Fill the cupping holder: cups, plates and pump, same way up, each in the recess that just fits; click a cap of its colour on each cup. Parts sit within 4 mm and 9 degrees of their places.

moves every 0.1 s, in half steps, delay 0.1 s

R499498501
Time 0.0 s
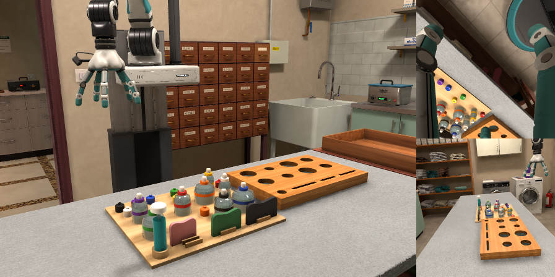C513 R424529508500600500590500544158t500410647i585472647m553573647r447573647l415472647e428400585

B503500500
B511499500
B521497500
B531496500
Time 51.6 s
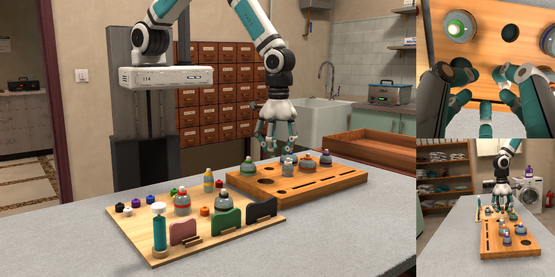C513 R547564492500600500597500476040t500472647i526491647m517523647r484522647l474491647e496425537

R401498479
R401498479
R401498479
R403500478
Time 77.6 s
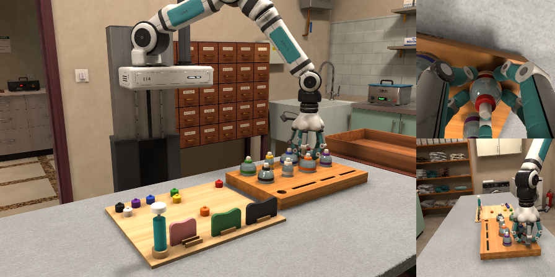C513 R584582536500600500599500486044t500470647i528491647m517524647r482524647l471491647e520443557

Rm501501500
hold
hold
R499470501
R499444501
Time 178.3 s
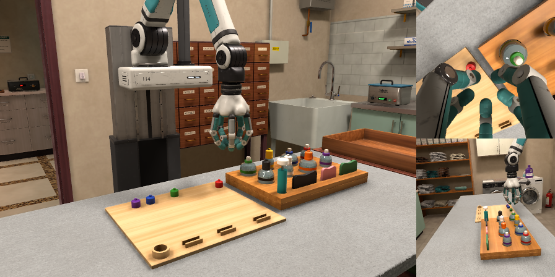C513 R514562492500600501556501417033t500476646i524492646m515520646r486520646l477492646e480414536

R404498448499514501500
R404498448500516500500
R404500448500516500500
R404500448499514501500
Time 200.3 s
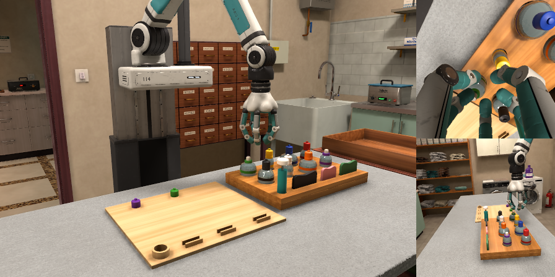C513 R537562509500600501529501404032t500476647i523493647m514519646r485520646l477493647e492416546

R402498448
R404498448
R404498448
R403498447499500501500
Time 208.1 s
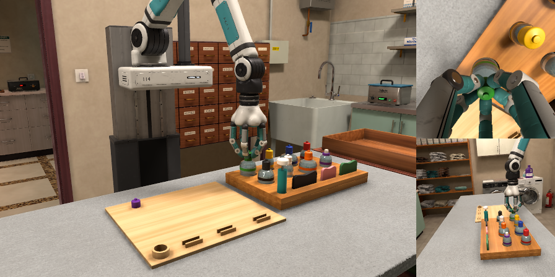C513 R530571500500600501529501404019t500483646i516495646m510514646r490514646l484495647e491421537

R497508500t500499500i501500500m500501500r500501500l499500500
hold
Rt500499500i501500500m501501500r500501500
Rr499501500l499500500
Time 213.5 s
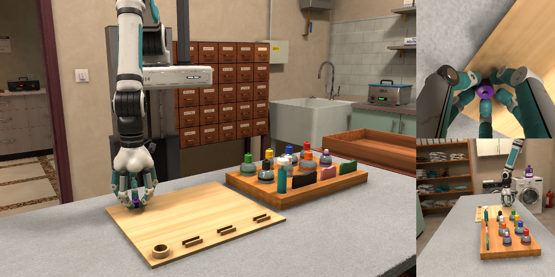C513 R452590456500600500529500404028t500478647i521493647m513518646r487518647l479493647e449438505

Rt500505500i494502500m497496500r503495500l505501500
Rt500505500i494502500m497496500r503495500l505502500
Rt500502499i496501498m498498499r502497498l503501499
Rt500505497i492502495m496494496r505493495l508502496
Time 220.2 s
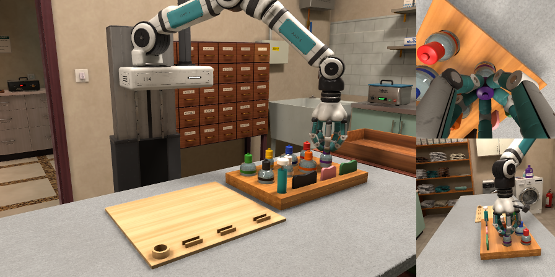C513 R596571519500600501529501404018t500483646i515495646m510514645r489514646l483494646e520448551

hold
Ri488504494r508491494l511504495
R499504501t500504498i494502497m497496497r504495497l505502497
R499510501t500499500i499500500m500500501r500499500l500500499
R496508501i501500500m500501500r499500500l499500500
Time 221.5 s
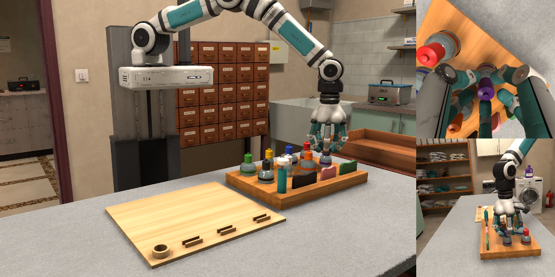C513 R596572519500600501529501404033t500476646i523492646m514520646r485519646l477492646e520448550

Rm500500501
R499494501t500497500i502499500m501502500r498502500l497500500
R499470501t500494500i506498500m503505500r496505500l494498500
R497440500t500491500i509497500m505507500r495508500l491497500
R496414501t500489500i511497500m507509500r494509500l489497500
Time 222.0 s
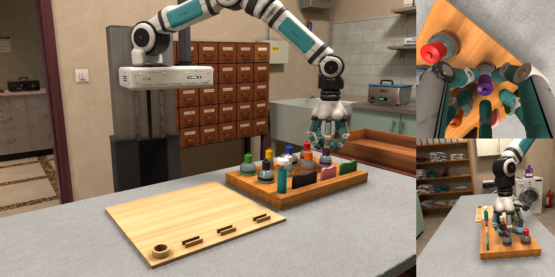C513 R596568519501600501529501404041t500471646i527491646m517523646r483523646l473491646e519447551

R491402503t500489500i511497500m507510500r493510500l489496500
R476404512t500489500i511496500m507510500r493510500l488496500
R455416522t500492500i508497500
R430442535i505498500r497504500
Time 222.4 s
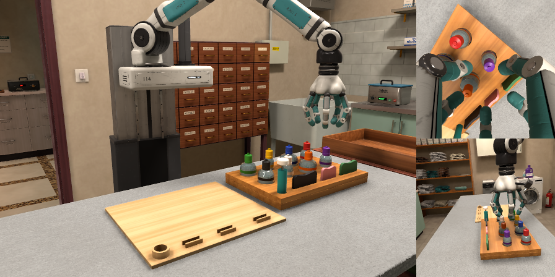C513 R592548521501600501529500404068t500458646i540487647m525534646r475534647l460487646e513433553

R410470543
R403490547499500501500
R403496547
R405500549
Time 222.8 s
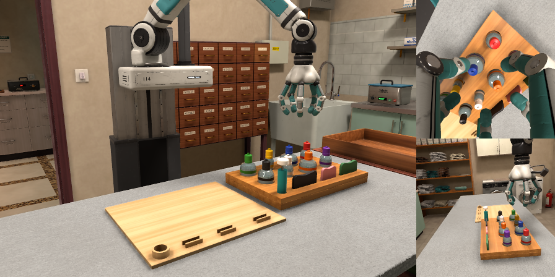C513 R573543530501600500529500404074t500455646i543486647m526537646r474537647l457486646e501417559

R408502546
R422508537
R442512529
R469510517
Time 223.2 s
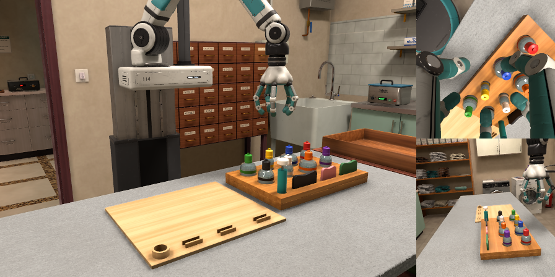C513 R555544539501600500529500404074t500455646i543486647m526537646r474537647l457486646e491407564

hold
R497498500
hold
hold
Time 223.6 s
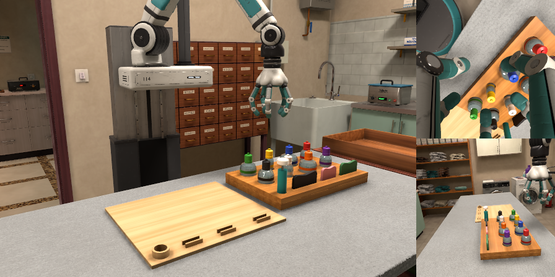C513 R553545540500600500529500404074t500455646i543486647m526537646r474537647l457486646e489406565

hold
hold
hold
hold
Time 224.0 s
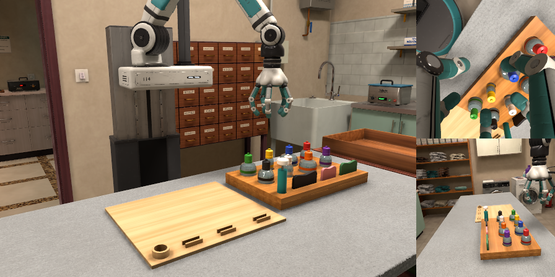C513 R553545540500600500529500404074t500455646i543486647m526537646r474537647l457486646e489406565

hold
hold
hold
hold
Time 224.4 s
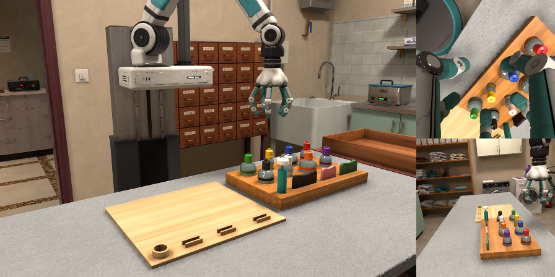C513 R553545540500600500529500404074t500455646i543486647m526537646r474537647l457486646e489406565

done
